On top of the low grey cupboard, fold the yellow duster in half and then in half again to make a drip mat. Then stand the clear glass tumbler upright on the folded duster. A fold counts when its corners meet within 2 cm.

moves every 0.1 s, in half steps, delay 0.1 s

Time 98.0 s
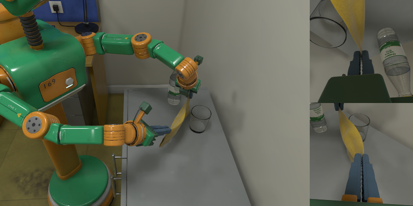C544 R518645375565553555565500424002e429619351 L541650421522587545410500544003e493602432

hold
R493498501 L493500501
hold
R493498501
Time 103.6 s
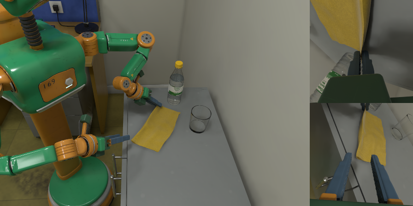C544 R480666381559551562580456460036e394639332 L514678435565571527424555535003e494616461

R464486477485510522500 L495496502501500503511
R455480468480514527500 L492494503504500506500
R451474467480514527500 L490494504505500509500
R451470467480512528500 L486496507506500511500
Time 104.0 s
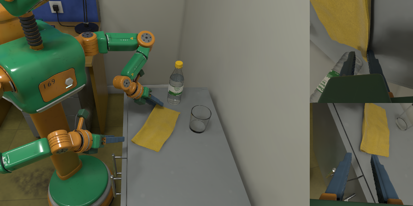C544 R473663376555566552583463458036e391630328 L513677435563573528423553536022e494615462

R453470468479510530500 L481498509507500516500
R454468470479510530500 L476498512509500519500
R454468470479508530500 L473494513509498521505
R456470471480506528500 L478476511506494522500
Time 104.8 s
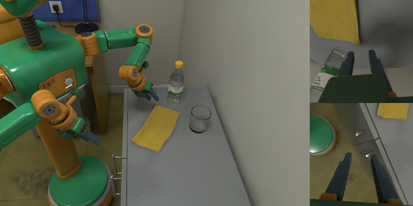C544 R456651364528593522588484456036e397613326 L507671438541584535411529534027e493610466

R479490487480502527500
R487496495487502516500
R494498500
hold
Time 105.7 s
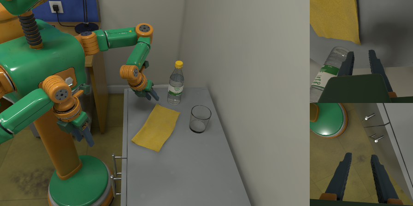C544 R452649362512599509589494455036e405606329 L507671438540584535410529534027e493609465

R497502501
hold
hold
hold
L498490499496486505503
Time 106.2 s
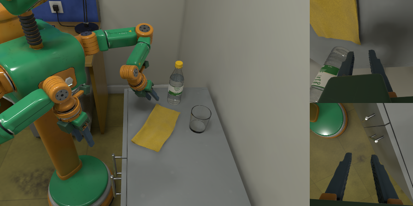C544 R452650362512599509589494455036e405607329 L507671438540584535410529534027e493609465

L498478495491472507504
L496474490487464510500
L495476485487464510500
L497478481488464508500
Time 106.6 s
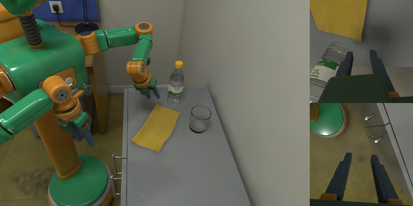C544 R452650362512599509589494455036e405607329 L507667437528589536404525514031e493608465

L496480479486464507504
L493482475486464507500
L494482474487466505500
L494484472486466503500
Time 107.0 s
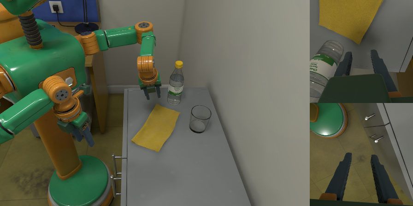C544 R452650362512599509589494455036e405607329 L506663432514594532403519487035e494606463

L493486469484464502505
L493490469484464502500
L493490469484466502500
L494492467485466500500
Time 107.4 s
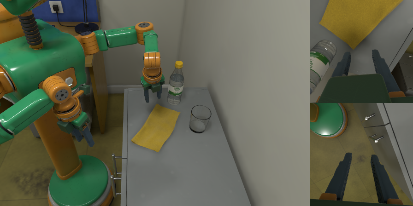C544 R452650362512599509589494455036e405607329 L506660425504597524409514460040e494605461

L494494467486464498504
L493496469484464498500
L492498473484464498500e498492499
L493500475484464496500
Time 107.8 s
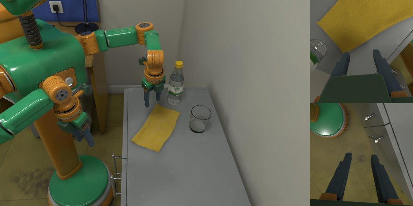C544 R452650362512599509589494455036e405607329 L505659419500599514423509437044e494605460

L495502476485466494504
L496504479485466494500
R498500499 L495506481485466494500
L495506485487466495500
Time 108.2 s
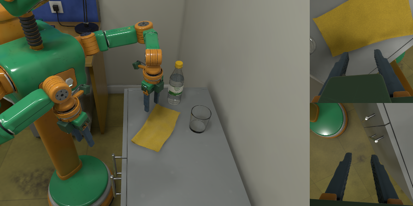C544 R452650362512599509589494455036e405607329 L504660414502600504441504419048e494604461

L496508490490470494500
L496506494493480495500
L496502498496492498500
hold
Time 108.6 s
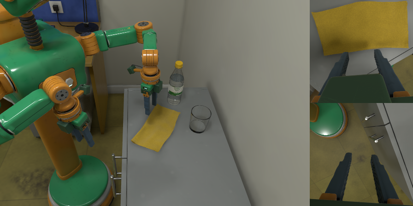C544 R452650362512599509589494455036e405607329 L504661412506600498457500410048e493605463

hold
L505522493
L512546486500498500500
L513556484500496500500
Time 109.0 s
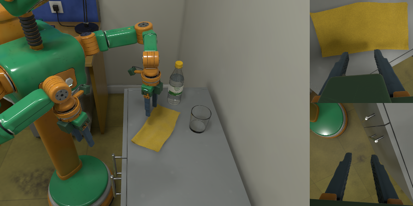C544 R452650362512599509589494455036e405607329 L505664411505600497457500410048e493606463

L511554485
L506550492
L502544494
L501536498499498497500
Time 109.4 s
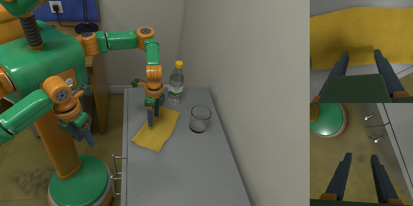C544 R452650362512599509589494455036e405607329 L507676408505600498459500409048e495610460

L498528499
L497520501
L498514499
hold
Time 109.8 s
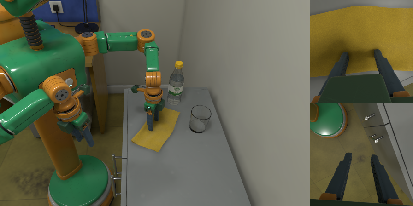C544 R452650362512599509589494455036e405607329 L508681408506600498460500409048e495612459

L498502499
hold
hold
L497506501498500499490
L497510501499500497490
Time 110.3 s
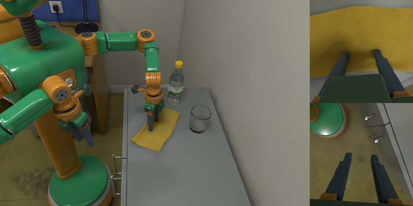C544 R452650362512599509589494455036e405607329 L508682408506600498459500409048e495613459

L498510499499500497490
L498510499499502497490
L500510500497500497490
L499510502499500497490
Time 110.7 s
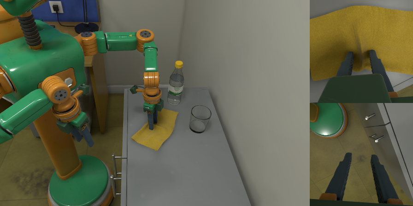C544 R452650362512599509589493455036e405607329 L507682408508600496459500409026e495613459

L501510503500500500490
L499510502501500503490
L499510502501500503492
L499510502501500503494
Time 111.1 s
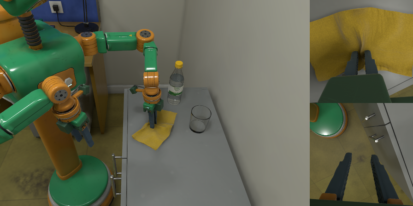C544 R452650362512599509589493455036e405607329 L508682408508600496459500409009e495613459

L499510502501500503495
hold
hold
L498504504502500501505
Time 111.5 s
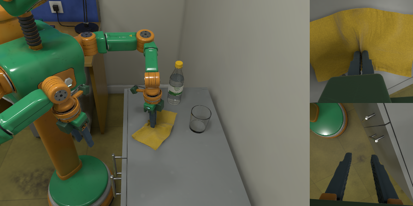C544 R452650362512599509589493455036e405607329 L507682408507600497459500409002e495613459

L498498504501500503522
L499492502
L499488502500500500521
L497484501
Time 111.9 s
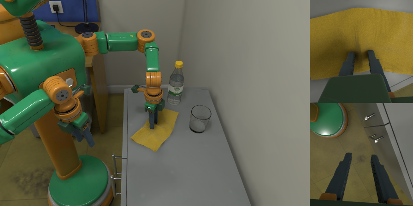C544 R452650362512599509589494455036e405607329 L508680408505600497459500409044e495612459

L497484501
hold
hold
hold
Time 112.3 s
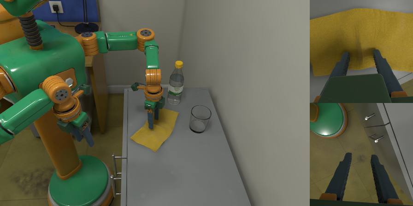C544 R452650362512599509589494455036e405607329 L508678408506600497459500409045e495612459

L491506501500500500516
L487510501
L490514503
L495516502e503500493
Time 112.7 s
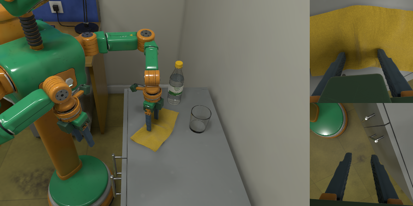C544 R452650362512599509589494455036e405607329 L506680408506600497459500409061e495612459

L497514501
L498510499500500500490
L498510499500500500490
L498512499499500497490
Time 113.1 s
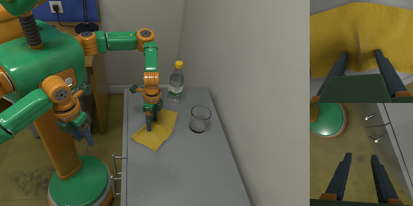C544 R452649362512599509589493455036e405607329 L506682408506600497459500409051e495612459

L500514500499500497490
L499514502499500497490
L501514503499500497490
L501514503499500497490
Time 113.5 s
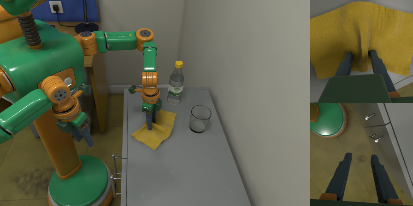C544 R452650362512599509589493455036e405607329 L506682408508600496459500409032e495612459

L500514504500500500490
L500514504501500503490
L501514503501500503490
L501514503501500503492
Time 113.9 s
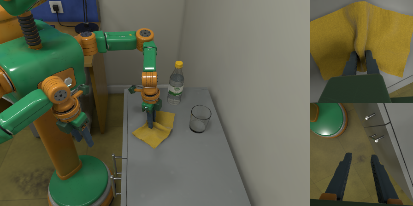C544 R452650362512599509589493455036e405607329 L506682408508600496459500409014e495612460

L501514503503500503493
L501514503503500503500
L501514503501500503500
hold
